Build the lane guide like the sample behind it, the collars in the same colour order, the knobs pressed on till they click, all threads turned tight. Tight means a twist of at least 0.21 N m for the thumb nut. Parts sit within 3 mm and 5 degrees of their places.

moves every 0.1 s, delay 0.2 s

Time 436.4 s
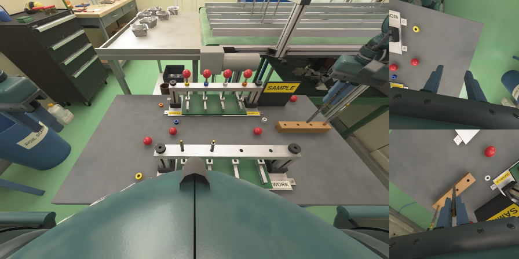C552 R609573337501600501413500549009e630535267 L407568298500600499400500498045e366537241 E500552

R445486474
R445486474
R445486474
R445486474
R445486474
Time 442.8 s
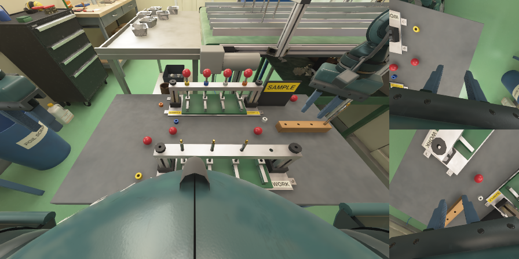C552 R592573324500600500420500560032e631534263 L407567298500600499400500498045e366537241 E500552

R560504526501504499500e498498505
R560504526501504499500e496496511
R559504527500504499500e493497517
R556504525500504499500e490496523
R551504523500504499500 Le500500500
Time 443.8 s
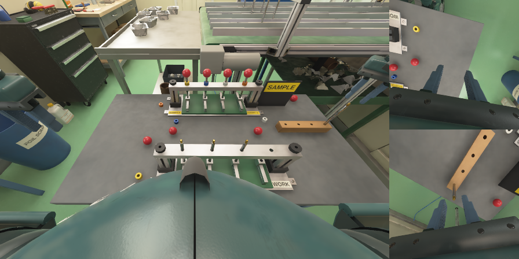C552 R644578347499600500428499570032e625532275 L407567298500600499400500498045e366537241 E500552

hold
R500509500
R500518500
R500526500
R500528500
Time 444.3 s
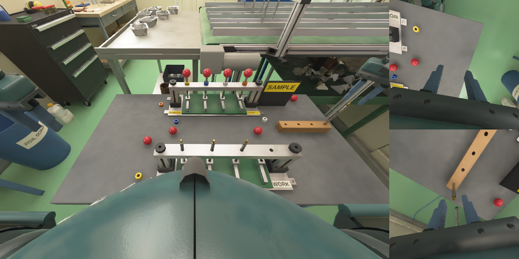C552 R644582347500600500428500570032e625533275 L407567298500600499400500498045e366537241 E500552

R500525500
R500519500
R500511500
hold
hold
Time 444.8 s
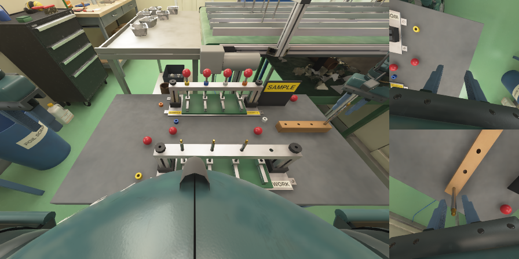C552 R644593347500600500428500569032e626537275 L407567298500600499400500498045e366537241 E500552

hold
R500500500500501500468
hold
hold
hold
hold
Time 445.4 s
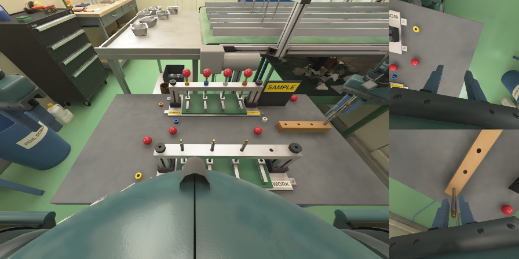C552 R644593347500600500429500570016e626537275 L407567298500600499400500498045e366537241 E500552

hold
R500493500
R500481500500499500500
R497466499
R492452497
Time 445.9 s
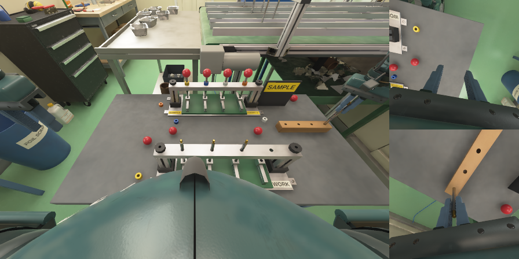C552 R644590347500600500428500570009e626536274 L407567298500600499400500498045e366537241 E500552

R479452490
R462463480
R450476473
R444483470
R442487470
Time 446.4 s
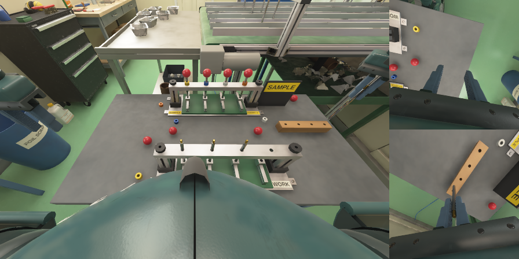C552 R633571341501600501428500570009e628532269 L407567298500600499400500498045e366537241 E500552

R442488470
R442487470
R442487470
R441487469
R442488470
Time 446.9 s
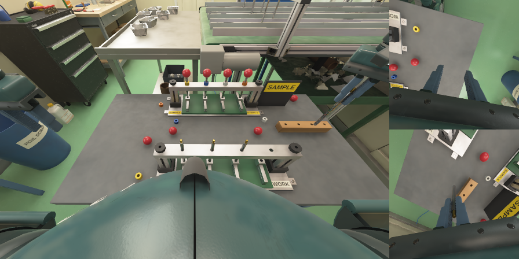C552 R603563325501600501428500570009e632532260 L407567298500600499400500498045e366537241 E500552

R442488470e495487511
R441487470e492484517
R443489470
R445493472
R457502478
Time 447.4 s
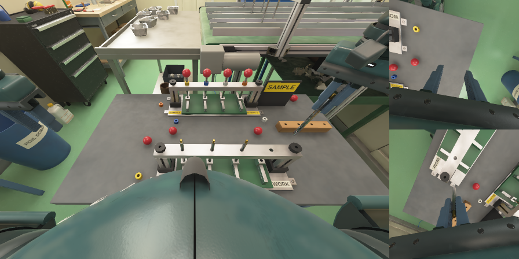C552 R573556308501600501428500570009e630527264 L407567298500600499400500498045e366537241 E500552

R475515486
R490518494
R497511498
hold
R499500500
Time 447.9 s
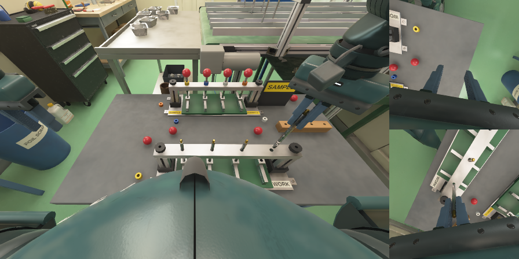C552 R558560300500600500428500570009e625525272 L407566298500600499400500498045e366537241 E500552

hold
R500501500
R500502499
R500504499
R500505500
R500505500
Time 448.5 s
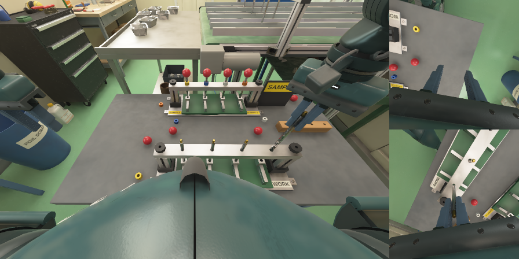C552 R558561300500600500428500570009e626525272 L407567298500600499400500498045e366537241 E500552

R500505500
R500505500
R500506501
R500505500
hold
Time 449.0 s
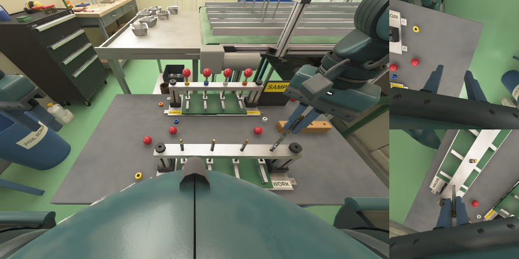C552 R558564299500600500428500570009e626526272 L407567298500600499400500498045e366537241 E500552

hold
hold
R500510501
R500521501
R500529500e503508497
R500531500e503509497
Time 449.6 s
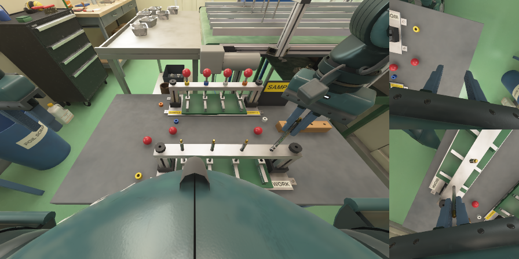C552 R558568300500600500428500570009e627528272 L407567298500600499400500498045e366537241 E500552

R500525500e502507498
R500517500
R500512500
R500513500
R500515500
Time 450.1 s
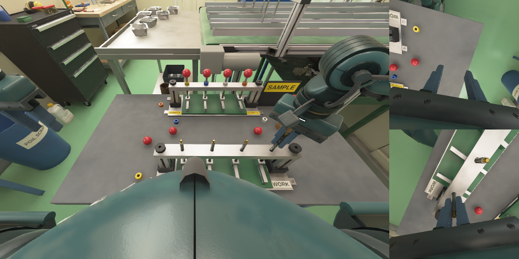C552 R558581299500600500428500569009e627532271 L407567298500600499400500498045e366537241 E500552

R500516500
R500510500
hold
hold
R500500500500500500519
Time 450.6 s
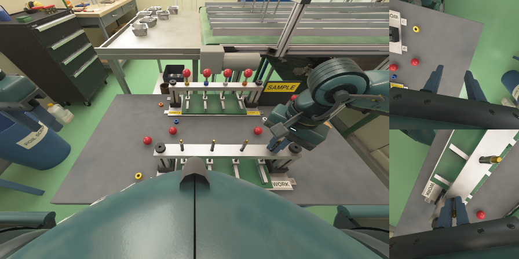C552 R558588300500600500428500570009e628534271 L407567298500600499400500498045e366537241 E500552

hold
hold
hold
hold
hold
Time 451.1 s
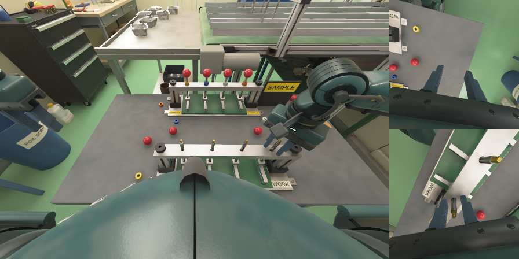C552 R558588300500600500428500570028e628534271 L407567298500600499400500498045e366537241 E500552

R500489500 L508505507
R501476500 L517511514
R505463500500499500500 L528517522
R514457497500498500500 L536521528
R532467492500496500500 L541524532
R549483487500493500500 L543526533
